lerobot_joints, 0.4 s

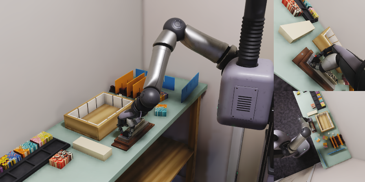R joints 120 3 51 111 71 66 -54, 456 56 45, 2 -2 -100, 97 -26 2, 12, tips 13 24 104, 13 58 105, 5 37 53, -9 37 47. Torso joints 695. Base. Camera 86 1042 734, 28 -85 -44, -95 -31 -1
{"j1.pos": 120.0, "j2.pos": 3.3, "j3.pos": 51.5, "j4.pos": 110.7, "j5.pos": 71.4, "j6.pos": 66.4, "j7.pos": -54.2, "grip.pos": 15, "thumb_x.pos": 12.9, "thumb_y.pos": 23.5, "thumb_z.pos": 104.3, "index_x.pos": 13.2, "index_y.pos": 58.3, "index_z.pos": 105.5, "middle_x.pos": 5.5, "middle_y.pos": 37.4, "middle_z.pos": 53.1, "ring_x.pos": -8.6, "ring_y.pos": 36.6, "ring_z.pos": 46.7, "t1.pos": 694.7, "forward.pos": 0.0, "left.pos": 0.0, "turn_left.pos": 0.0}

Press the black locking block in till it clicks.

{"j1.pos": 121.8, "j2.pos": 5.2, "j3.pos": 52.6, "j4.pos": 113.0, "j5.pos": 71.6, "j6.pos": 66.1, "j7.pos": -53.6, "grip.pos": 22, "thumb_x.pos": 12.9, "thumb_y.pos": 19.5, "thumb_z.pos": 104.3, "index_x.pos": 13.2, "index_y.pos": 60.8, "index_z.pos": 105.7, "middle_x.pos": 5.5, "middle_y.pos": 37.3, "middle_z.pos": 58.4, "ring_x.pos": -8.6, "ring_y.pos": 34.4, "ring_z.pos": 52.0, "t1.pos": 694.6, "forward.pos": 0.0, "left.pos": 0.0, "turn_left.pos": 0.0}
